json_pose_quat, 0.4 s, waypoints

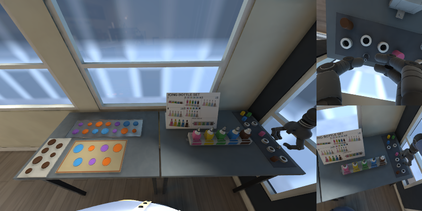R 688 -712 862, -2 0 -100, 92 39 -2, 25, tips 0 -25 159, 15 23 160, -15 23 160. Base. Camera 137 9 1527, 73 17 -66, 23 -97 -1
{"arm": {"position": [0.688, -0.712, 0.862], "rotation": [0.007, -0.551, -0.835, 0.005], "gripper": 0.025, "thumb": [0.000, -0.025, 0.159], "index": [0.015, 0.023, 0.160], "middle": [-0.015, 0.023, 0.160]}, "base": [0.000, 0.000, 0.000]}

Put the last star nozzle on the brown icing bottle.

{"arm": {"position": [0.680, -0.729, 0.842], "rotation": [0.004, -0.644, -0.765, 0.004], "gripper": 0.026, "index": [0.015, 0.023, 0.161]}}
